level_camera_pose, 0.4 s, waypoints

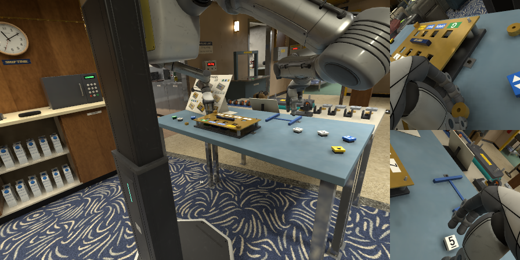R 399 223 788, 0 100 0, 31 0 95, 43, tips 14 21 134, 26 81 135, 7 81 135, -11 44 71. L 59 321 1231, 0 100 0, -21 0 98, 16, tips 16 -35 134, 26 -69 135, 7 -65 135, -11 -44 67. Base. Camera 1196, -3 33 94, 100 9 0
R600556447500600500531500595043t500500500i500500500m500500500r500500500 L515580558500600500479500598016t500500500i500500500m500500500r500500500 B500500500

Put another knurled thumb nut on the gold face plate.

Rt499500500 L522563548500600500479500598001t501485495i499508497m499507497r500499495
